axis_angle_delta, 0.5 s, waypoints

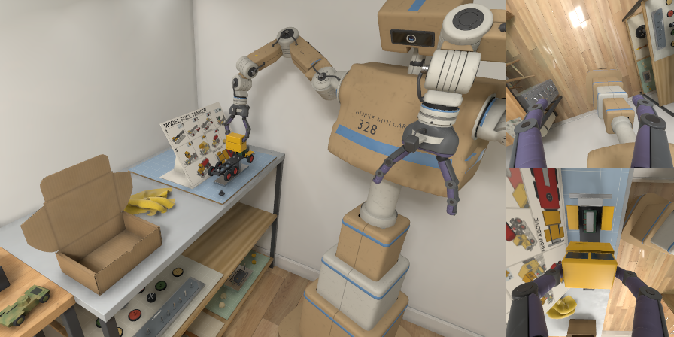R 162 -632 189, 16 6 -99, -32 95 0, 68, tips 0 -43 146, 0 41 146. L 364 188 378, 0 0 -100, 0 -100 0, 126, tips 0 75 146, 0 -74 147. Base. Camera 959 356 690, -60 -65 -46, -75 66 3

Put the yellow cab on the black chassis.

right position: 0.0 0.2 -0.4; rotation: 0.00 -0.23 0.97 1.0; gripper: 5.3; thumb: 0.0 1.8 -0.3; index: 0.0 -2.7 -0.5
left position: 0.0 0.0 0.0
